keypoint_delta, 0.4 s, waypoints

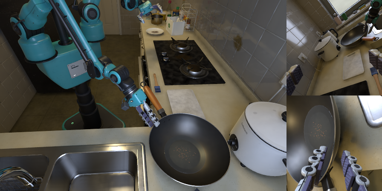R 49 557 440, 56 73 -39, -60 69 41, 30. L 62 288 1061, 31 13 -94, -87 43 -23, 116. Camera 656, 1 67 74, 100 -1 0

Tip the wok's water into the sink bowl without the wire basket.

R546560467
